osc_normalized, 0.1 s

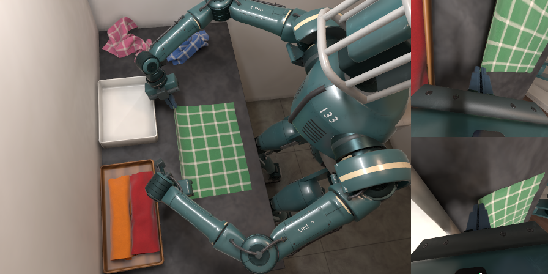R 478 -228 38, -33 24 -91, -94 -5 33, 2. L 480 111 39, -32 -10 -94, -95 1 32, 2. Camera 511 372 1063, -12 -40 -91, -99 15 6

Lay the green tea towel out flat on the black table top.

[0.024, -0.001, -0.013, 0.000, 0.000, 0.000, 1.00, 0.019, 0.002, -0.018, 0.000, 0.000, 0.000, 1.00]
